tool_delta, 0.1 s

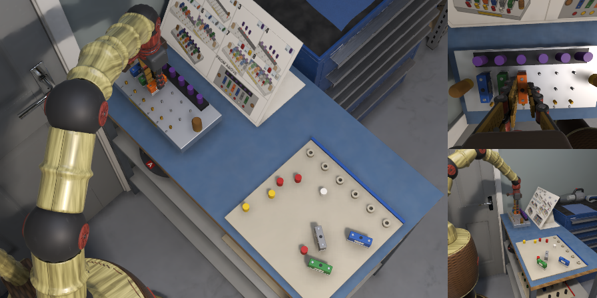R -227 1573 888, 0 100 0, 68 0 -73, 17. Camera 1658, -3 92 40, 100 3 0

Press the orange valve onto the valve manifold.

R499500509500500500483
